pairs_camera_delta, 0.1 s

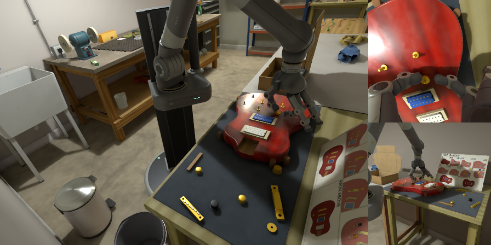R 381 -39 794, 11 81 58, 51 46 -73, 26, tips 0 -29 159, 30 125 157, 0 21 160, -30 125 157. Base. Camera 1386, -11 -81 -58

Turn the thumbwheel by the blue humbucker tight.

position x=+1 y=-3 z=+7 rotation rx=-0.3 ry=+0.1 rz=-0.2 grip=-3 thumb thumb_x=+0 thumb_y=+4 thumb_z=-1 middle middle_x=+0 middle_y=+2 middle_z=+0 ring ring_x=+0 ring_y=-1 ring_z=+1 | base forward=+0 left=+0 turn_left=+0.0
